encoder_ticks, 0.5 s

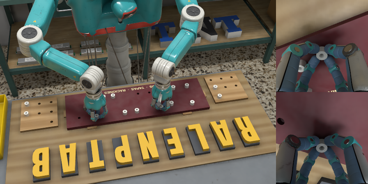R joints 75 43 -75 76 85 -81 -15, 540 -214 39, 0 -1 -100, 46 89 -1, 16, tips 0 -15 122, 14 0 122, 0 14 123, -15 0 123. L joints 83 15 -75 48 -95 83 -24, 564 55 40, 0 1 -100, 30 -95 -1, 16, tips 0 14 122, 15 0 122, 0 -15 123, -14 0 123. Torso joints 470. Base. Camera 1440 -298 1115, -66 19 -73, 28 96 0
2897,2536,1193,2917,3018,1123,1882,16,0,-15,122,14,0,122,0,14,123,-15,0,123,2989,2214,1190,2590,963,2990,1775,16,0,14,122,15,0,122,0,-15,123,-14,0,123,470,0,0,2048

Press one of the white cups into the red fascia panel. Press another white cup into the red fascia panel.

2904,2637,1224,3023,3044,1083,1891,24,0,-18,123,18,0,122,0,19,122,-19,0,122,3003,2318,1206,2724,982,3030,1810,24,0,18,123,18,0,122,0,-18,122,-18,0,123,470,0,0,2048
